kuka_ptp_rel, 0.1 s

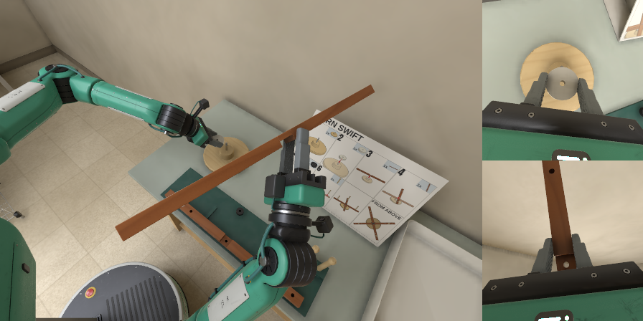R joints 41 -8 -6 102 -116 50 78, 696 1 474, 53 78 34, -16 49 -86, 30. L joints 67 62 -77 110 -136 61 57, 663 332 140, 65 -1 -76, -1 -100 0, 47. Torso joints 607. Base. Camera 477 -186 779, 29 50 -82, 89 -45 4

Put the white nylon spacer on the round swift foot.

R: GRIP(0.0)
L: PTP_REL {A1 -0.68, A2 -0.15, A3 -0.17, A4 -0.42, A5 -0.71, A6 -0.66, A7 0.25}
L: GRIP(37.3)
